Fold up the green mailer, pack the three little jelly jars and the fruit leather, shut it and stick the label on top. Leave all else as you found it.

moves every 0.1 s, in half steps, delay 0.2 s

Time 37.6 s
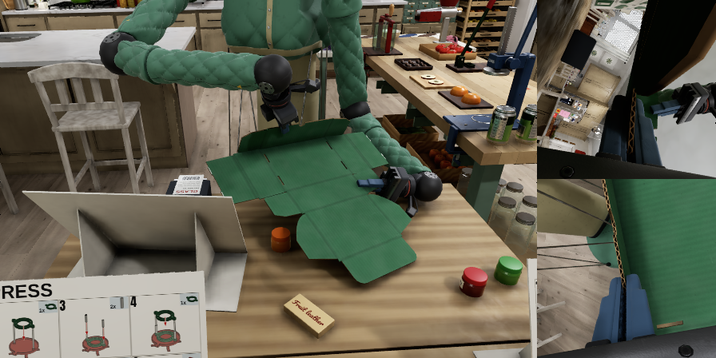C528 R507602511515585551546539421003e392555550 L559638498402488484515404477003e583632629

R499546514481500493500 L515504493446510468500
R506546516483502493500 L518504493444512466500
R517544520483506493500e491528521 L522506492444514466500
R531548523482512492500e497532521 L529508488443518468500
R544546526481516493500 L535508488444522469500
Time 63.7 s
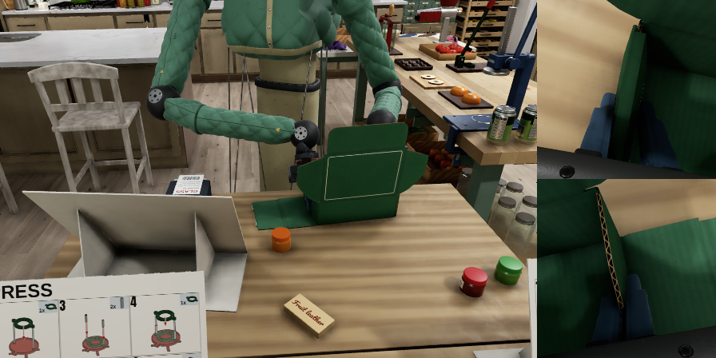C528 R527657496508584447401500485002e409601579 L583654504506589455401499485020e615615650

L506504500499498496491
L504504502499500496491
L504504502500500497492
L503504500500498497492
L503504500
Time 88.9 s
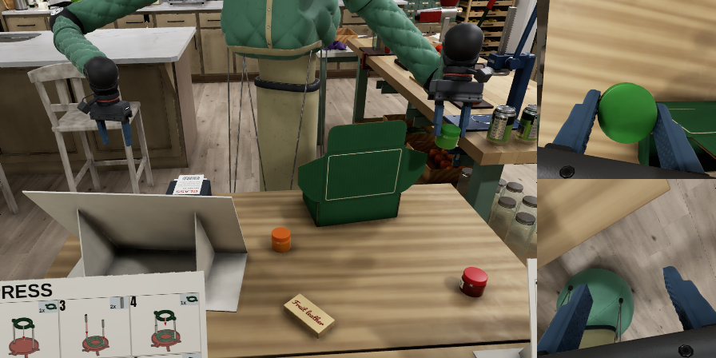C528 R381619535500600500403500524067e316547642 L604593487493596471400493501049e648597608

L429542577497488497500e506494556
L425566557496488495500e504494547
L430588529495490497500e481516530
L431600507493490495500
L437604486493490495500
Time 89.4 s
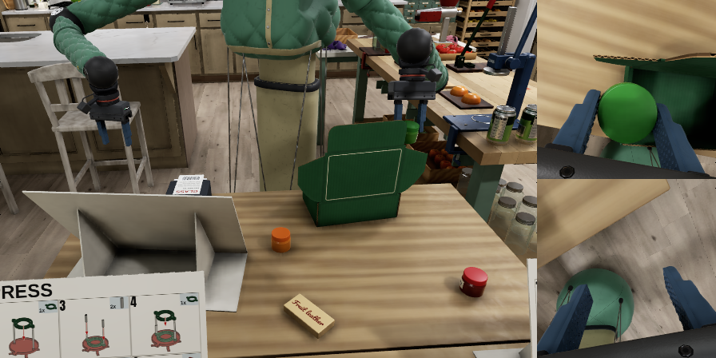C528 R381619535501600500403500524067e316547642 L586605504500595468400497491049e645599623

L444598475492492497500
L456582474492494497500
L470560481495496497500
L485530489
L495510497
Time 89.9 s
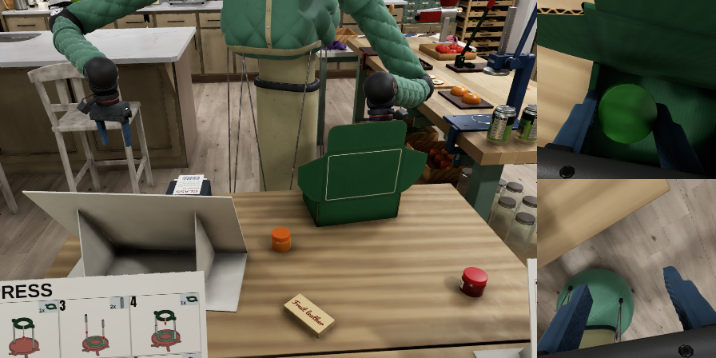C528 R381620535501600500403501524067e316547642 L573628499506593463401500485049e635608623

hold
L501496502500498500500
L501496502
hold
hold
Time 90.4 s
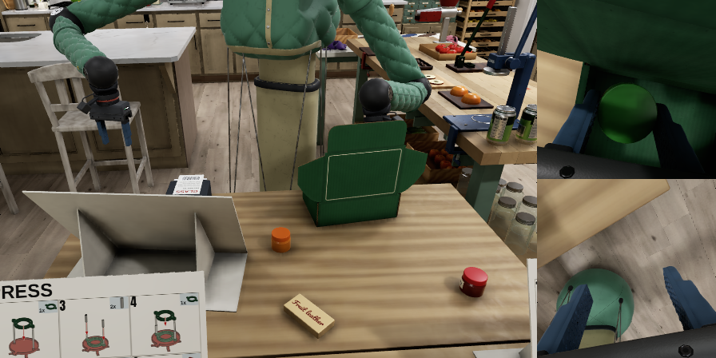C528 R381619535501600500403501524067e316547642 L573630498506593463401500484049e634609623

hold
L503498503
L504498502
hold
L501498502
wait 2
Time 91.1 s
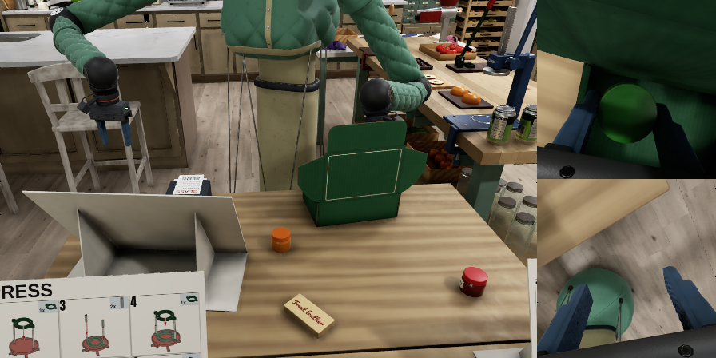C528 R381619535501600500403501524067e316547642 L573630498506593463401500484049e634608623

L501516502
L501538502
L500562503
L500574503
L501578502
L501568502e487508509
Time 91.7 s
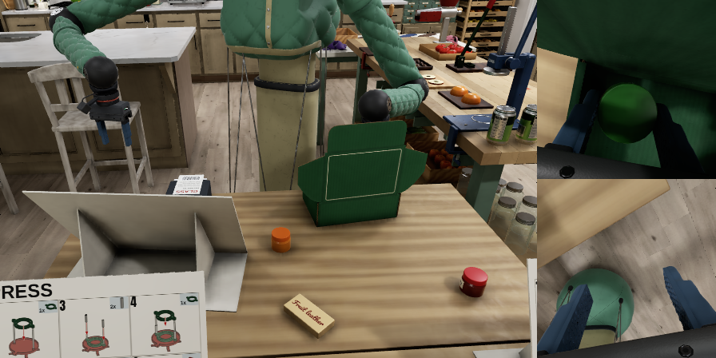C528 R381619535501600500403501524067e316547642 L573642498507593463401500484049e631610627

L501548502e491506502
L500530503498498501510e493504498
L501512502500498500508e493504495
L501502502500500500500
hold
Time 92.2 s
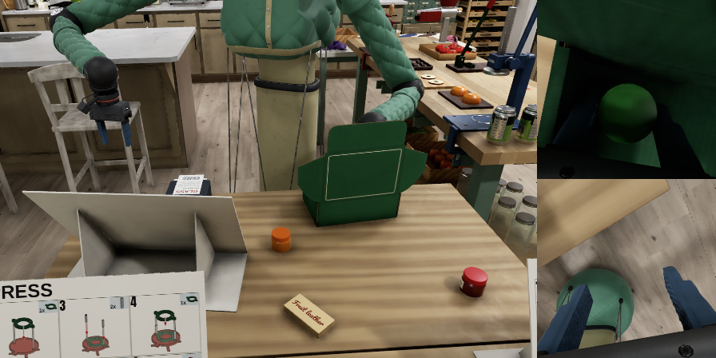C528 R381619535501600500403501524067e316547642 L573654498507593463401500483059e630611629

hold
hold
L501470502
L501440502
L507406502500500503500
L517390504501502504510
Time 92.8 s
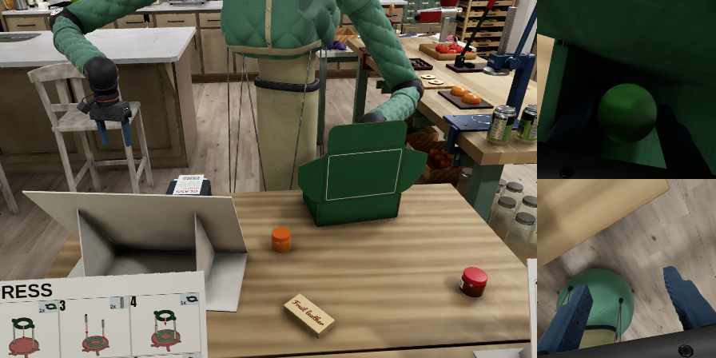C528 R381620535501600500403501524067e316547642 L573650498507593463401500483057e631610628

L539382508505504509500
L559390513507508515519
L576396511510510521500
L583398504511512522500
L583408489511514525500
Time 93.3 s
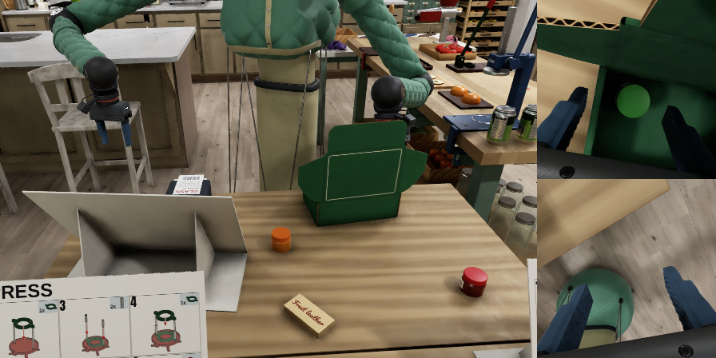C528 R381620535501600500403501524067e316547642 L582623500497594466401493487076e641602627

L582418466510518526500
L567444434507520526500
L549474410506520522500
L530508392502520514500
L512534386497518508500
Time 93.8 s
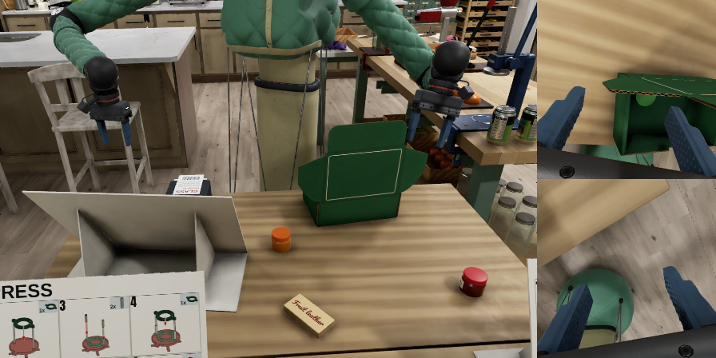C528 R381619535500600500403500524067e316547642 L601604490472593477404471500076e649595615

L501552385494514502500
L495562390492514497500
L493568395489512494500
L496570398488512489500
L500572397486512483500e470504414
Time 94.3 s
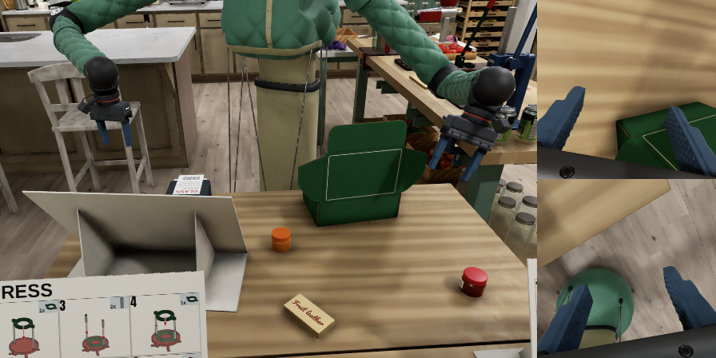C528 R381619535500600500403500524067e316547642 L604616461465591479407467516076e648593591

L506574394484512479500
L514574400483512475500
L525570404481514472500
L529556424482512473500
L526540445485508476500
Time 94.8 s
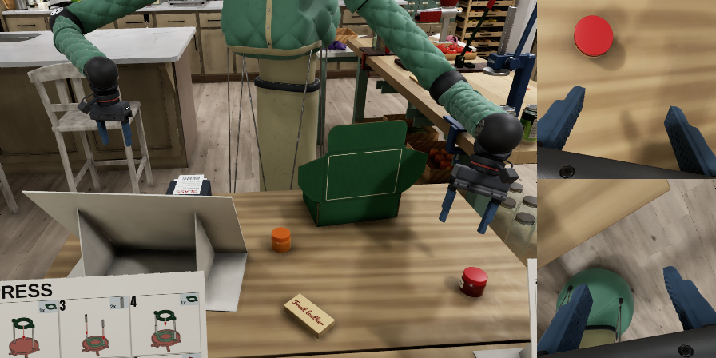C528 R381619535500600500403500524067e316547642 L606635433476593472406485529076e642592572

L515520471491504484500
L503506492
hold
hold
hold
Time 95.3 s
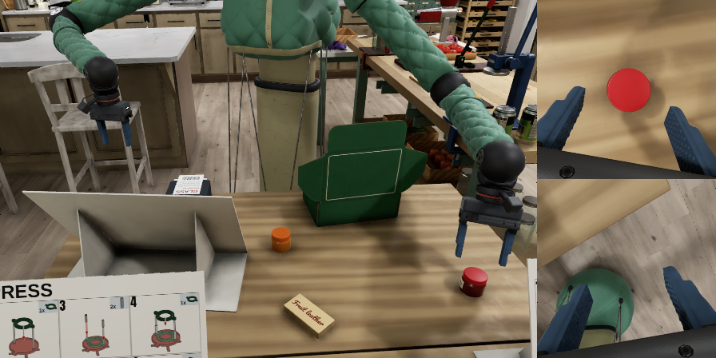C528 R381619535500600500403500524067e316547643 L611642423487593465406500535076e641591567

hold
hold
L495496504
hold
hold
hold
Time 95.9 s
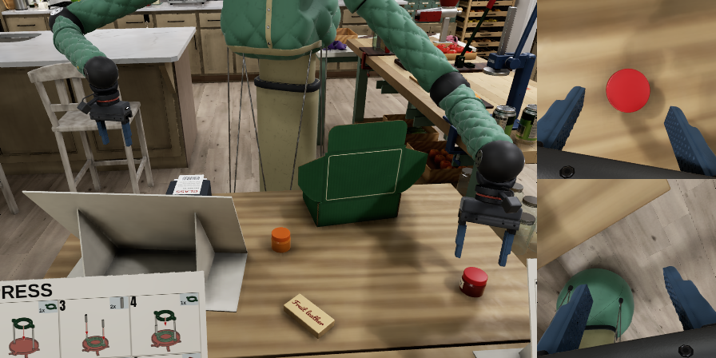C528 R381619535500600500403500524067e316547643 L610642423487593465406500535076e640591567

L497518497
L495540491
L493554485
L493548482497500500462
L495532488
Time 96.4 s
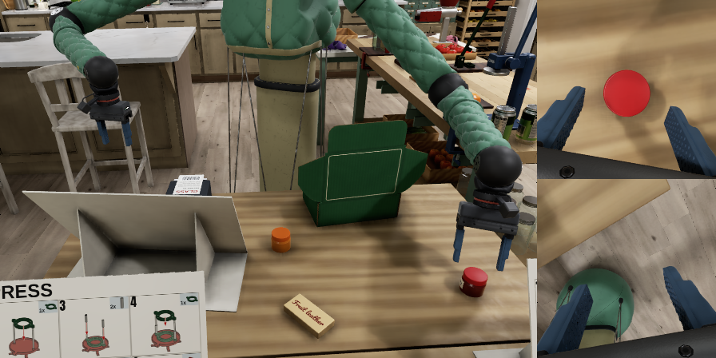C528 R381619535500600500403500524067e316547642 L609648422487593466406500535076e637593565

L497514497
hold
hold
hold
hold
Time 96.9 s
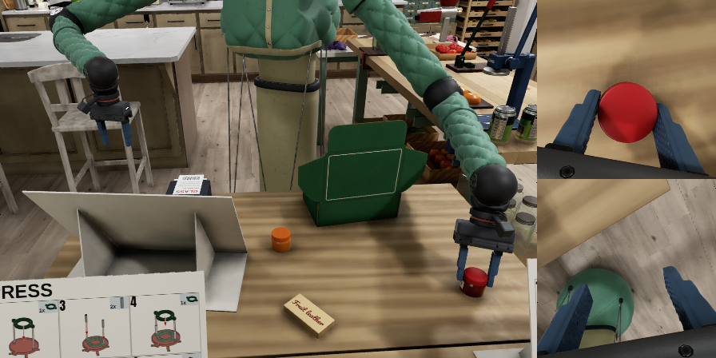C528 R381619535500600500403500524067e316547643 L609655419487593464406500535049e635595564

hold
hold
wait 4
L501470507501498502500
L500444516503498503500
L502416536504494507500
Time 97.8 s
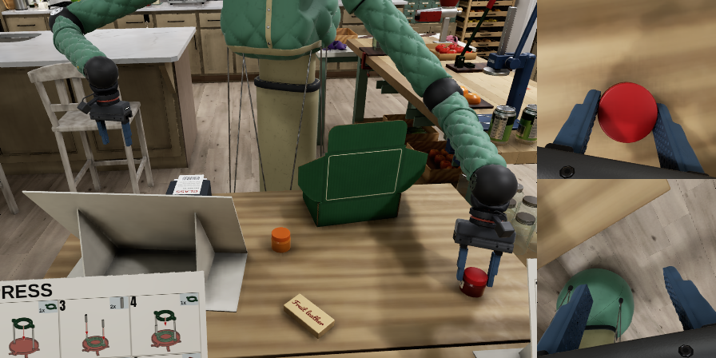C528 R381619535500600500403500524067e316547643 L609653420487593465406500534049e635594564

L502404560506492513500
L503394577507488518500
L502398588509488519500e532494552
L501406592510488518500
L499406594510486518500
